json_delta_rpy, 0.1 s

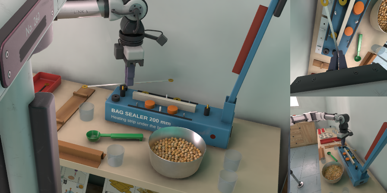R 723 -258 134, 0 0 -100, -95 -30 0, 5. Base. Camera -300 -310 710, 85 0 -52, 4 -100 7

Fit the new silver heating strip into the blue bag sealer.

{"arm": {"position": {"x": -3.1, "y": -23.4, "z": 4.1}, "rotation": {"roll": -0.3, "pitch": -0.4, "yaw": -7.2}, "grip": 0.00}}
